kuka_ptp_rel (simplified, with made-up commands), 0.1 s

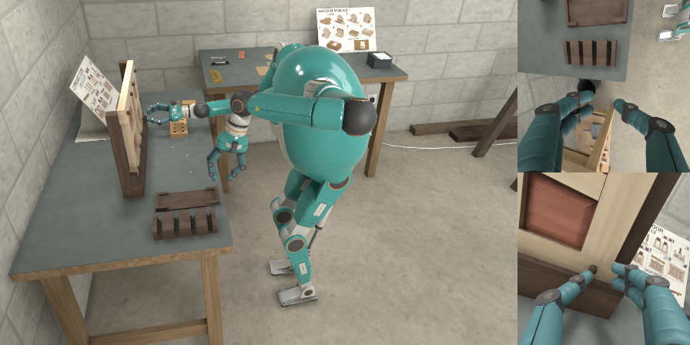R joints 22 35 -8 90 -45 -15 144, 640 -372 860, 100 -3 -3, -2 -90 44, 26, tips 0 -24 148, 12 19 147, -12 19 147. L joints 115 114 -94 129 96 -73 37, 391 392 1020, 27 0 -96, -96 3 -27, 27, tips 0 23 146, 12 -22 147, -12 -22 147. Torso joints 454. Base. Camera 482 1363 1703, -17 -80 -57, -98 19 1

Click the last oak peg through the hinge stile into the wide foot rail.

R: PTP_REL {A1 -2.97, A2 1.79, A3 -0.32, A4 4.56, A5 0.75, A6 -2.32, A7 0.55}
R: GRIP(23.4)
R: SET_thumb({thumb_x 0.0, thumb_y 3.3, thumb_z -1.2})
L: PTP_REL {A1 -0.06, A2 -0.21, A3 -0.06, A4 -0.23, A5 0.00, A6 0.06, A7 -0.05}
L: GRIP(27.8)
